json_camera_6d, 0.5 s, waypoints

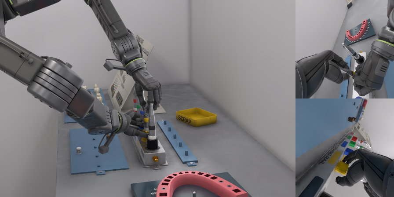R 2 105 1448, 91 33 26, -19 -24 95, 41, tips 13 12 104, 20 66 105, 5 66 105, -8 34 55, -18 33 49. L -3 31 1430, 3 97 25, -72 -15 68, 8, tips 8 -28 104, 18 -48 105, 4 -48 106, -11 -42 102, -23 -43 92. Base. Camera 514, -3 -97 -25
{"right": {"position": [0.002, 0.105, 1.448], "rotation": [-0.375, 0.914, 0.155, -0.190, -0.240, 0.952], "gripper": 0.041, "thumb": [0.013, 0.012, 0.104], "index": [0.020, 0.066, 0.105], "middle": [0.005, 0.066, 0.105], "ring": [-0.008, 0.034, 0.055], "little": [-0.018, 0.033, 0.049]}, "left": {"position": [-0.003, 0.031, 1.430], "rotation": [-0.694, 0.198, -0.692, -0.719, -0.149, 0.678], "gripper": 0.008, "thumb": [0.008, -0.028, 0.104], "index": [0.018, -0.048, 0.105], "middle": [0.004, -0.048, 0.106], "ring": [-0.011, -0.042, 0.102], "little": [-0.023, -0.043, 0.092]}, "base": [0.000, 0.000, 0.000]}

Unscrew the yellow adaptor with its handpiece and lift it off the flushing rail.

{"right": {"position": [0.002, 0.105, 1.450], "rotation": [-0.384, 0.900, 0.205, -0.069, -0.249, 0.966], "gripper": 0.040, "thumb": [0.013, 0.012, 0.104], "index": [0.020, 0.066, 0.105], "middle": [0.005, 0.065, 0.105], "ring": [-0.008, 0.034, 0.055], "little": [-0.018, 0.033, 0.050]}, "left": {"position": [-0.003, 0.030, 1.430], "rotation": [-0.316, 0.250, -0.915, -0.948, -0.049, 0.314], "gripper": 0.000, "thumb": [0.019, -0.049, 0.096], "index": [0.017, -0.037, 0.101], "middle": [0.004, -0.039, 0.102], "ring": [-0.011, -0.042, 0.102], "little": [-0.023, -0.043, 0.092]}, "base": [0.000, 0.000, 0.000]}
